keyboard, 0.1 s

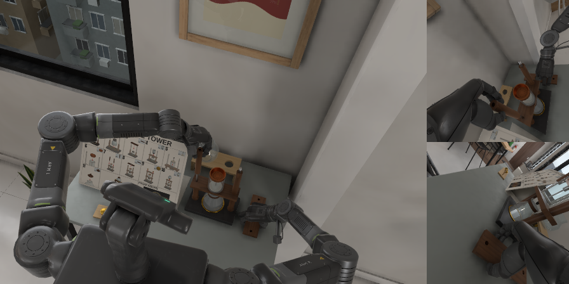R 268 1280 668, 5 98 17, -96 0 29, 57, tips 15 10 125, 24 82 125, 6 81 125, -10 40 66, -21 39 60. L 39 986 772, 2 100 1, -84 2 -54, 13, tips 15 -31 124, 24 -59 125, 6 -59 124, -10 -43 55, -22 -42 50. Base. Camera 2037, 7 76 64, 100 -9 0

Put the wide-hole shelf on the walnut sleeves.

R> x9 thumb 0 8 -1 index 0 -3 0 ring 0 0 -1 little 0 0 -1 L> f7 x13
